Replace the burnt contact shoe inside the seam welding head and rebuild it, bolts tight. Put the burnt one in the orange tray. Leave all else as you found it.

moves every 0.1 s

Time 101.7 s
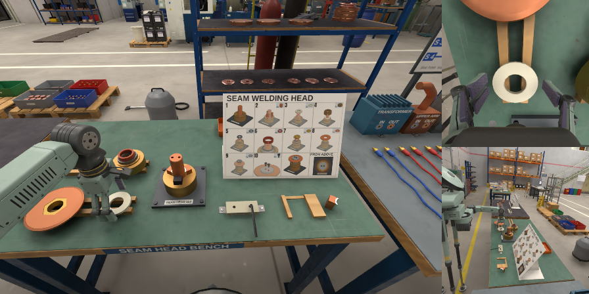C540 R420626330500600500497500600100e409569241 E496540

hold
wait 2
R501486500500502500500
R505473499500505500500
R517469497500517500500
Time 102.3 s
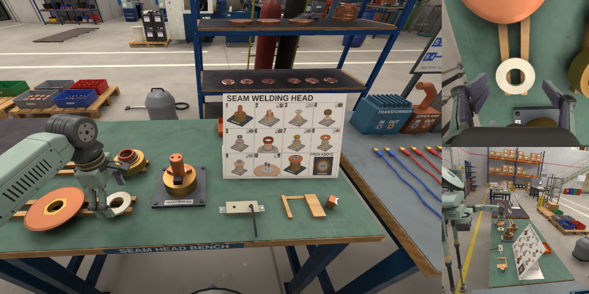C540 R421618330500600500503500600100e410566241 E496540

R529474494500529500460
R537477493500538500460
R541479493500542500460
R543481495499544500460e503484508
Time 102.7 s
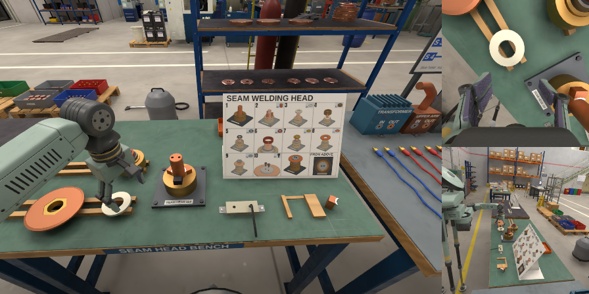C540 R437609327499600501556500583085e410563242 E496540

R544485499499543500460e504481514
R546489507499543499460e503490525
R546493515499542499500
R545497520500540499500
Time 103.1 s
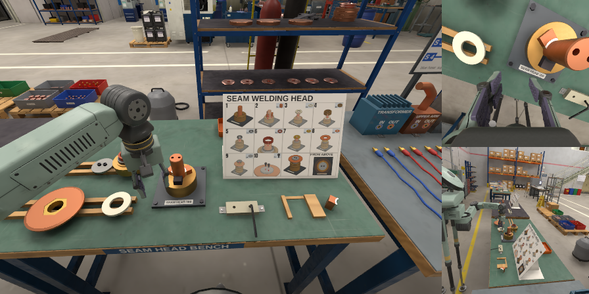C540 R457604331499600500595501532049e412558252 E496540

R543501523500537499500
R527511523500523500500
R512520520500510500500
R503522513500503499500
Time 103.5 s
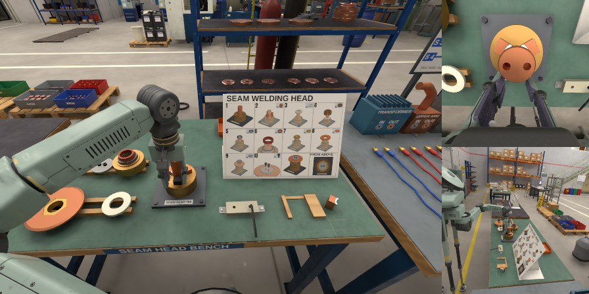C540 R467610340500600499600501503041e414561267 E496540

R500518507
R499510503501500500500
R500503501501500500460
hold
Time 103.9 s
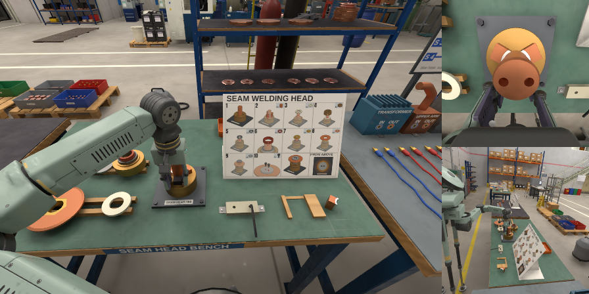C540 R467614341500600500600500503037e414564268 E496540

hold
hold
hold
hold
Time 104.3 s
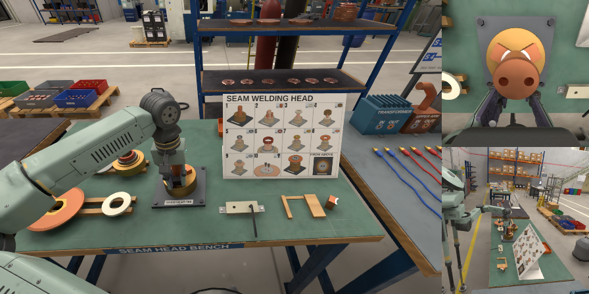C540 R467614341500600500600500503026e414564268 E496540

hold
hold
R500486499
R503474499
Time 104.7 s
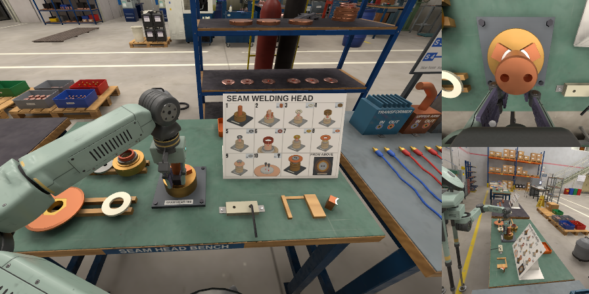C540 R467610341500600500600500503025e414563268 E496540

R519470500
R537475502
R546476509
R544477513
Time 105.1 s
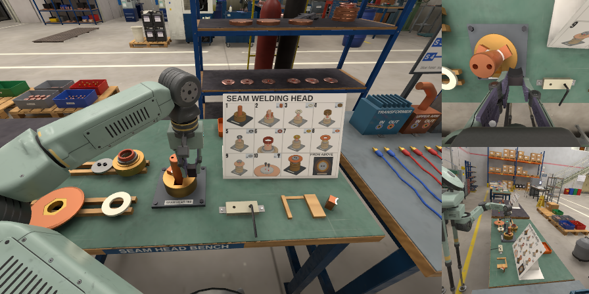C540 R482599342500600500600500503025e419556276 E496540

R535478520
R525481528
R513484539
R503486547
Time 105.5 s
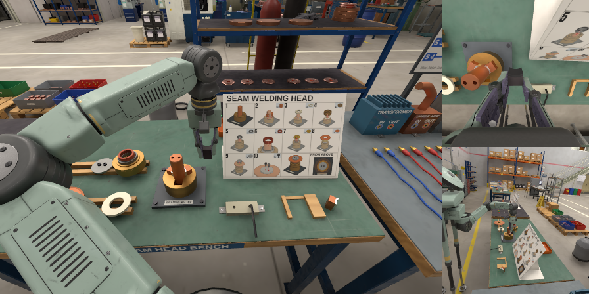C540 R491592356500600499600500503025e429550290 E496540

R495486553
R491488557
R489488559
R488489559
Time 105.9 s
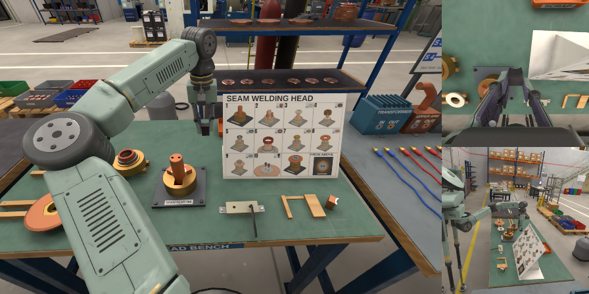C540 R488586380501600499600499503025e441549304 E496540

R488489557
R489489554
R491490546
R492493535
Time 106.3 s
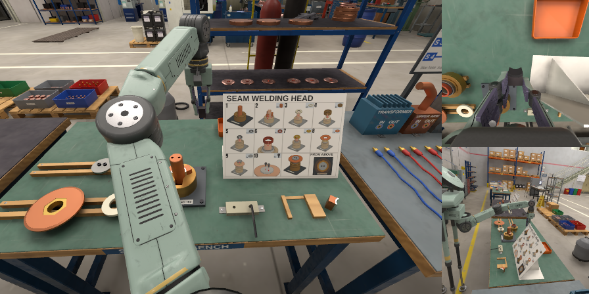C540 R484582401501600499600499503025e461549317 E496540

R495496520
R497498508
hold
hold
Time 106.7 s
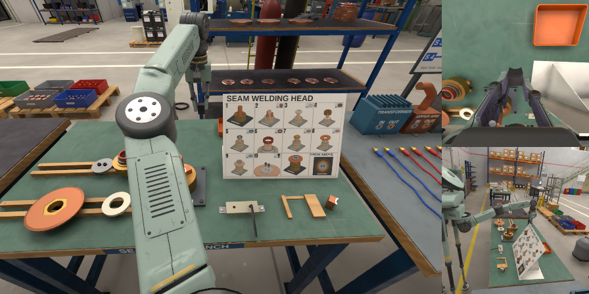C540 R483582404500600500600500503025e467549320 E496540

hold
B506499500
B518498500
B529497500
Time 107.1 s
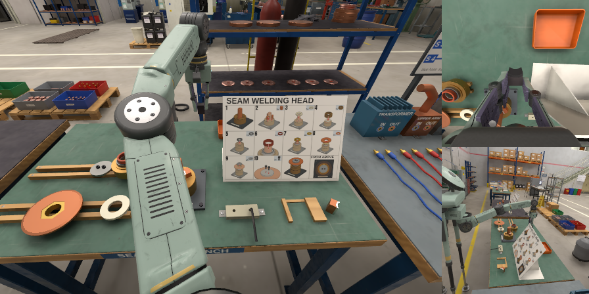C540 R483581405500600501600500503025e467549319 E496540

B528497500
B516498500
hold
hold
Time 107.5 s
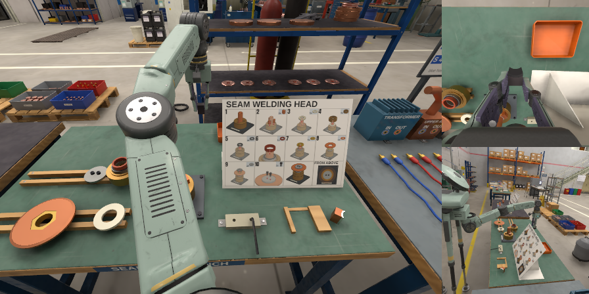C540 R483582405500600500600500503025e467549321 E496540

hold
hold
hold
hold
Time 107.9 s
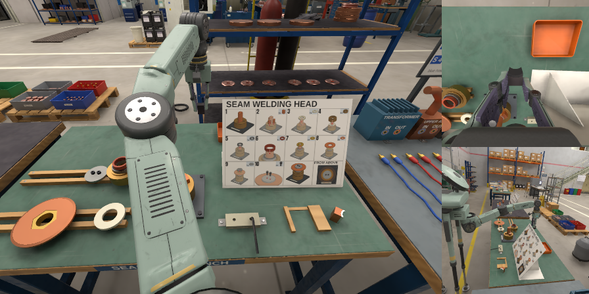C540 R483582404500600500600500503025e467549320 E496540

hold
hold
R507503505499489496500
R514508510498477492500
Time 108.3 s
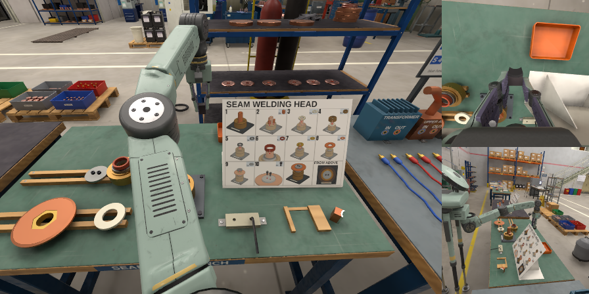C540 R485583406504600499599496514025e469549321 E496540

R521515516496468489500
R524517519496462488500
R525519519496459487500
R523520518496459487500
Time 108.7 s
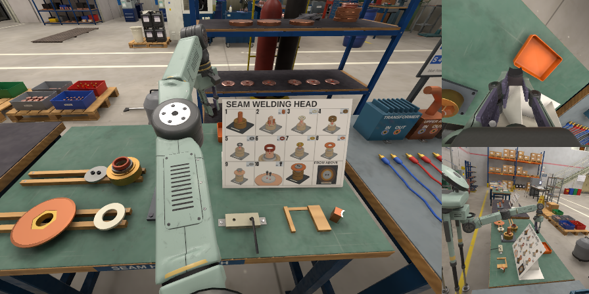C540 R495590413522597500575483564025e479555326 E496540

R522522518496458486500
R521523518496458486500
R520523517497459486500
R520525517497460486500
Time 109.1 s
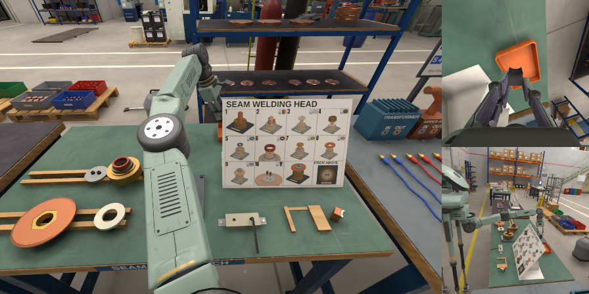C540 R504601421537592513520479596025e471563326 E496540

R520528515497469488500
R519531512498480492500
R517532509500490496500
R514529507501497499500
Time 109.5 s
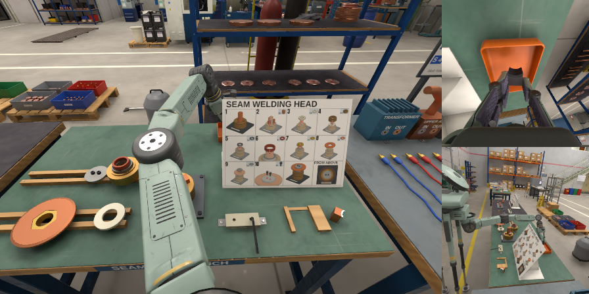C540 R512614425542588521492480598025e466572325 E496540

R509524505
R504518502500500500514
R500508500
hold
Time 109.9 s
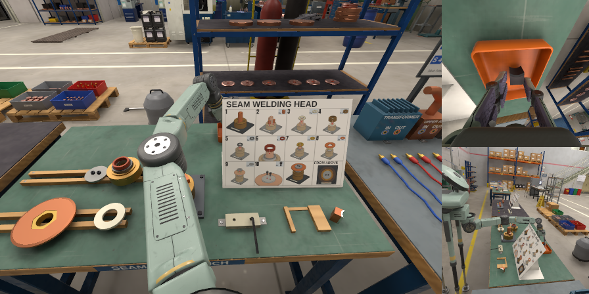C540 R514620426542588521492480598036e468576326 E496540

R500501500
hold
hold
hold
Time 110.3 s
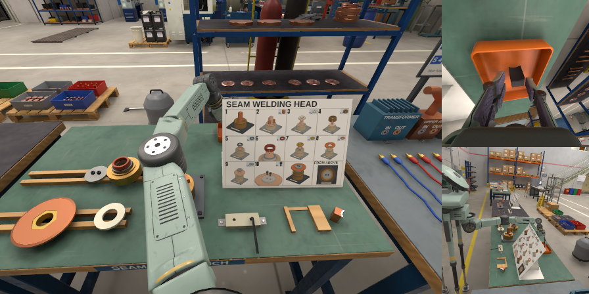C540 R514621426542588521492480598040e468576326 E496540

R494486497
R487471494
R482457491
R479455488500501500503
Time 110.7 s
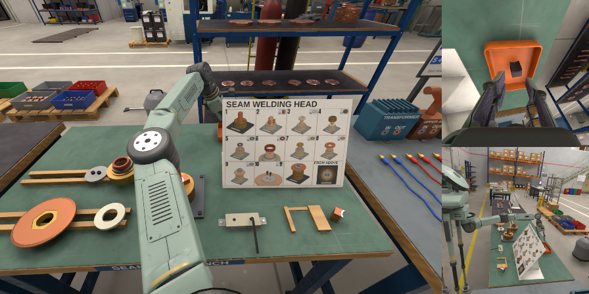C540 R508608424542588521492480598040e464571324 E496540

R466465482
R454479474500500500500
R452488468499496500500
R460488463497493499500
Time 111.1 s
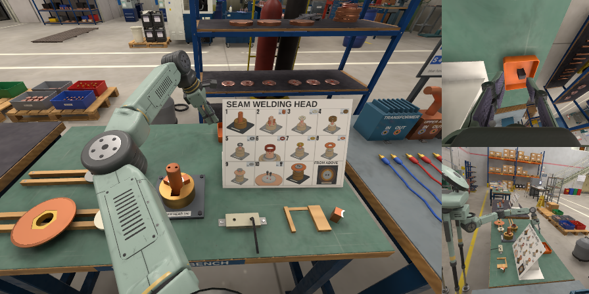C540 R490598412541588523489480597043e448566315 E496540

R473486454495487499500
R486484448494481499500
R495483443493476499500
R500482440492474499500
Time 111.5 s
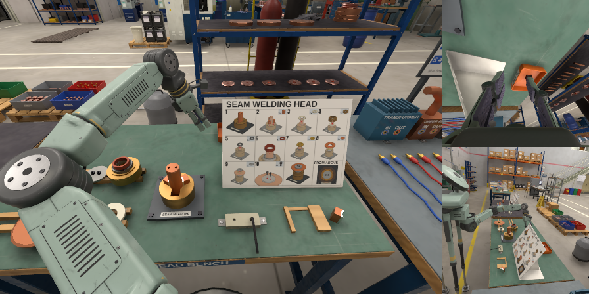C540 R484591390535590527460488591043e430561296 E496540

R503482438492473499500
R506484441492473498500
R513488444492473498500e492467460
R521493452491474498500e498475475
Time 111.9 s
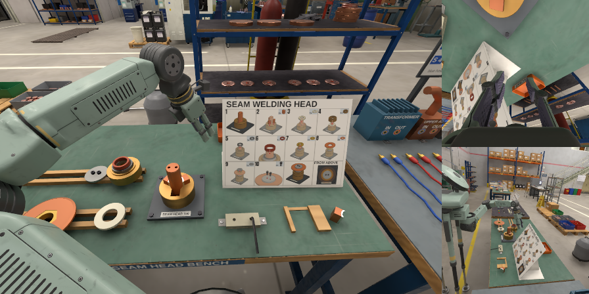C540 R488585366525592530428497569043e422549277 E496540

R532498458491473498500e501493496
R540503465492473498500e505500512
R549509471492473498500e513499526
R556512475492472499500e521500540
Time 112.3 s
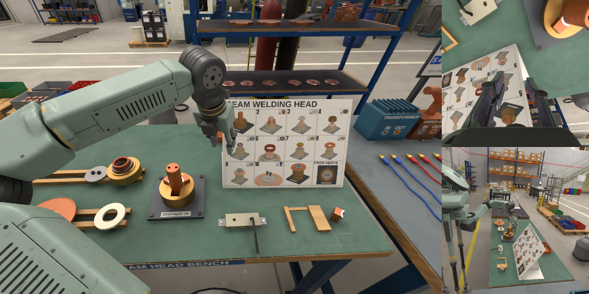C540 R505587351515595528406505535043e424546279 E496540

R558513477492473499500e527504548
R559513478492473498500e534506552
R558514478492473498500e540500549
R560514477492472499500e547498548
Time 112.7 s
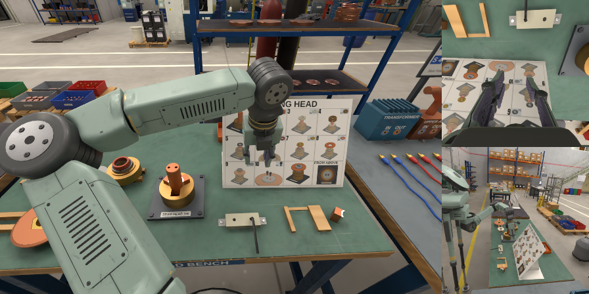C540 R530593341507598521400508495043e438547300 E496540

R559513477493473499500e551497543
R560514477493472498500e554496538
R558514478493472498500e556503535
R557513478493473498500e557504530
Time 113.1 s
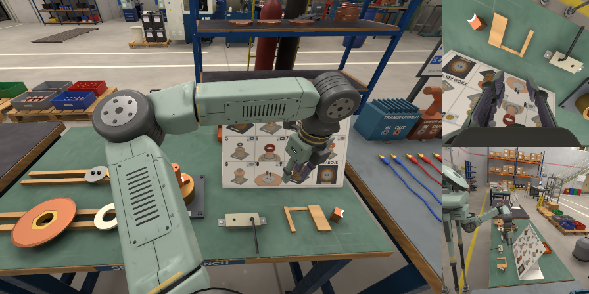C540 R555598331501599512411506456043e461546316 E496540

R559514477493473498500e558499523
R558514477493473498500e558496516
R553516479493475498500e552500512
R545519483495479498500e543504509
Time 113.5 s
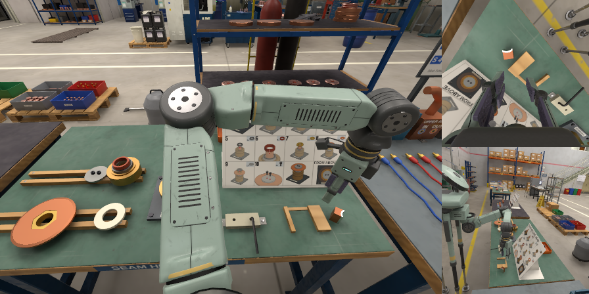C540 R578605322499600502434501425043e486546324 E496540

R529523489497486498500
R514523495498493499500
R504515499
hold
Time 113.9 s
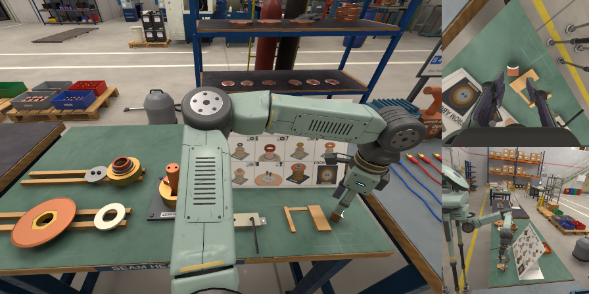C540 R584613320499600500441499419043e494549326 E496540

hold
hold
hold
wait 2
R502512502
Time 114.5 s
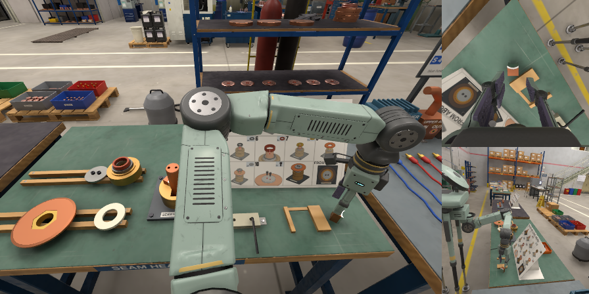C540 R584613320500600500441500419043e494549326 E496540

R504523504500499500500
R503527503
R501522502
R500513500
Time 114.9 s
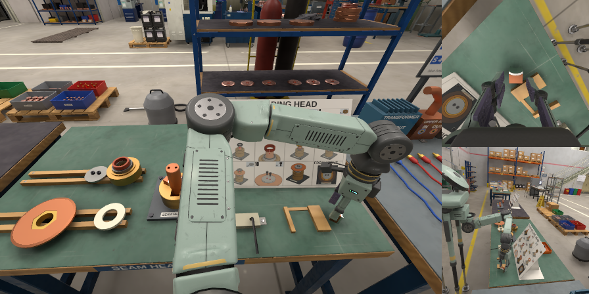C540 R585623321500600500442499419043e495553328 E496540

hold
R500500500
R500499500500500500460
R500500500500500500460
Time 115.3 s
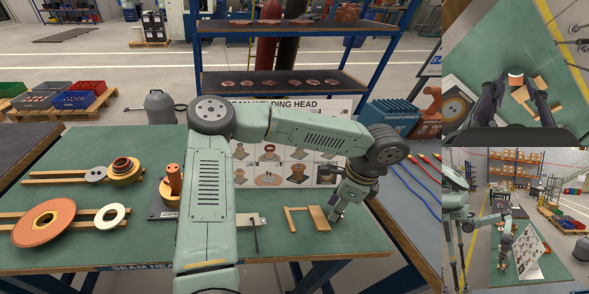C540 R585624321500600500442500419042e496554328 E496540

R500500500500500500460
R500500500500500500461
hold
hold
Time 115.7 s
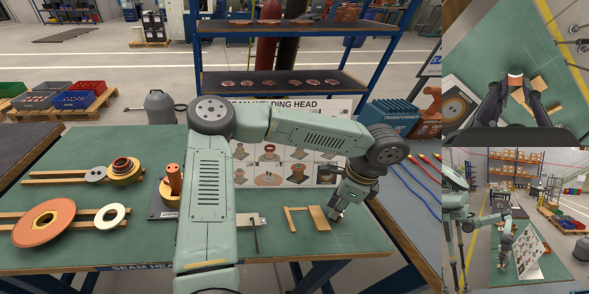C540 R585624321500600500442500419026e496554328 E496540

hold
hold
hold
hold
R500484500
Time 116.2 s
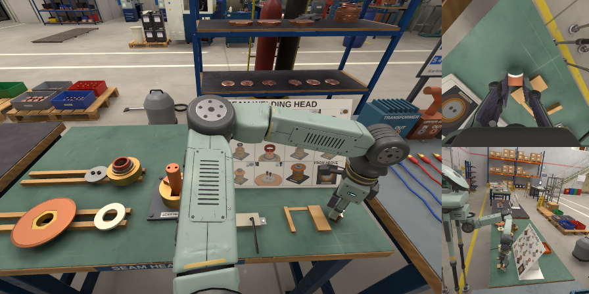C540 R585624321500600500441500419025e496554328 E496540

R498469500500501500500
R492461501501507500500
R484464502500516500500
R473469503500528500500e473499496
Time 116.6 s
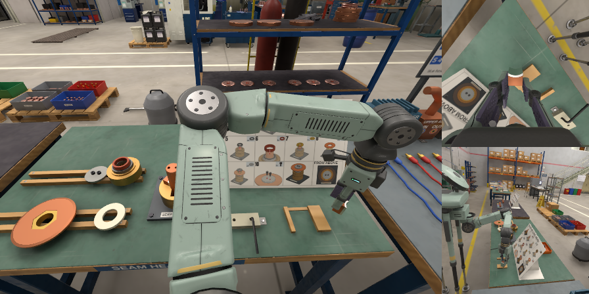C540 R582610321500600500433500426025e491548325 E496540

R464475504500538500500
R459479505500542500500
R458479505499542501500
R459480504500543501500
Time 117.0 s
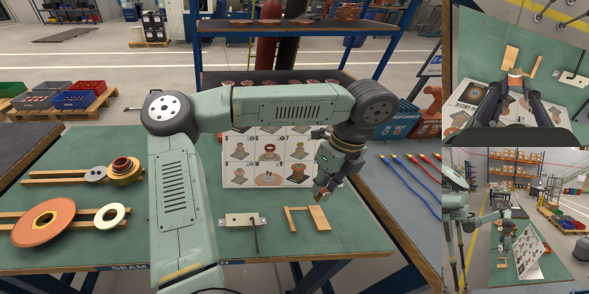C540 R566599323501600500403501475025e475550323 E496540

R459480505500543501500
R459480505500542501500e466501487
R458479505500542501500e465490480
R459480505500542501500e466491479
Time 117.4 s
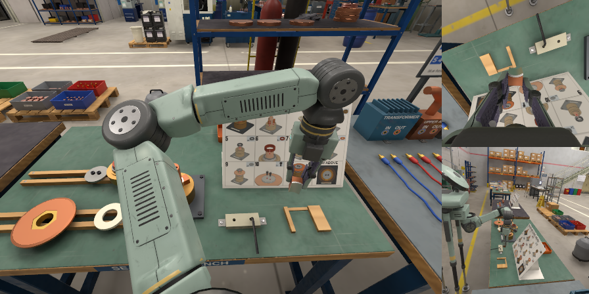C540 R548591326501600501407500537025e460551318 E496540

R458481504500543501500e467493477
R458484505500543501500e467497477
R457487505500542501500e468498475
R456490505499543501500e467496471
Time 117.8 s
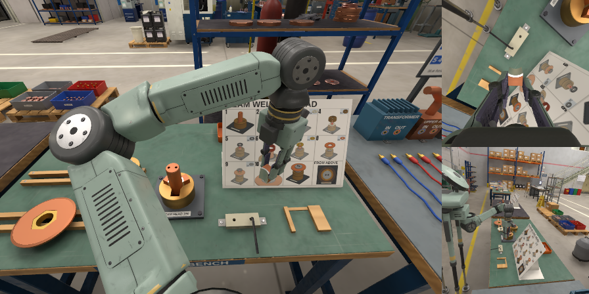C540 R530584328500600501446500584025e446550308 E496540

R455493505499543501500e468495468
R455496505500542500500e471498468
R455499505500542500500e472500467
R454500506500543501500e475495464
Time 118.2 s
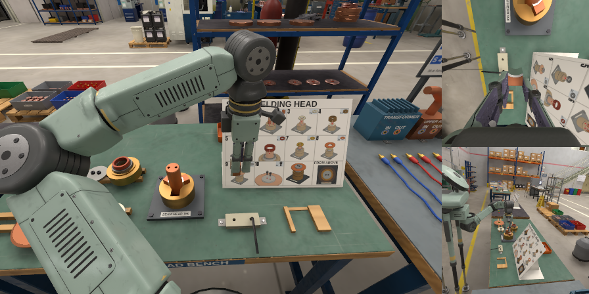C540 R511582330501600500506500600025e432549294 E496540

R454500506500543501500e478493463
R455499505500543501500e480498466
R454499505500543501500e482501468
R454499505500543500500e485501469
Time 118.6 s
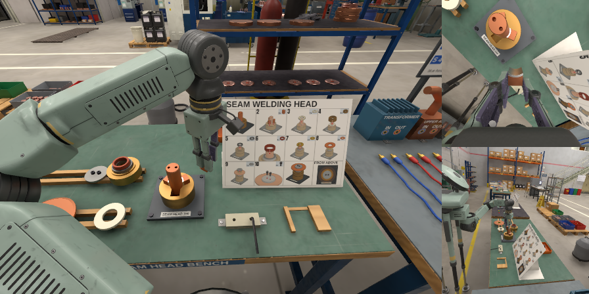C540 R491582333500600500564500577025e423548279 E496540

R454500505500543500500e487499469
R455499506501542501500e490496471
R456499505501541501500e492500476
R464497504500534501500e495497481
